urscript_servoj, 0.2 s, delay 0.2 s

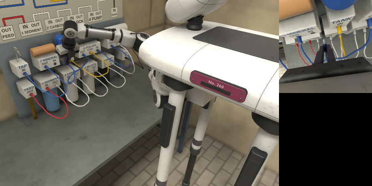R joints 36 106 -77 92 85 -88 59, 840 114 352, 43 0 -90, -1 -100 -1, 12. Torso joints 620. Base. Camera -154 637 855, 54 -63 -55, -74 -67 3
servoj([0.6220, 1.8563, -1.3454, 1.6040, 1.4855, -1.5437, 1.0260])
rq_move(227)
set_torso([0.620])
set_base([0.000, 0.000, 0.0000])

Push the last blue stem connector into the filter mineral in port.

servoj([0.5223, 1.8447, -1.3771, 1.5145, 1.4539, -1.5387, 1.0284])
rq_move(255)
